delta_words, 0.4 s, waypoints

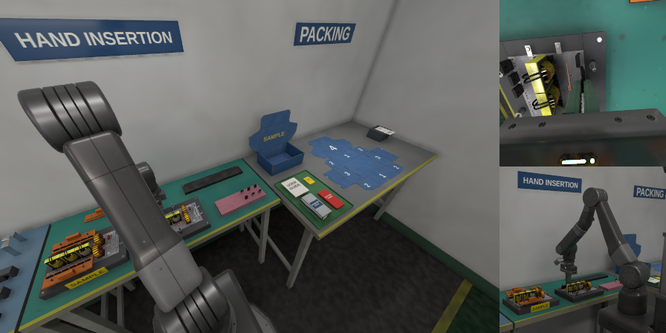R -392 641 485, 0 100 0, -52 0 86, 4. Base. Camera 701, 0 62 78, 100 0 0

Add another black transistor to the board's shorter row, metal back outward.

R right 0 tipaway 0 open 15 B500500500
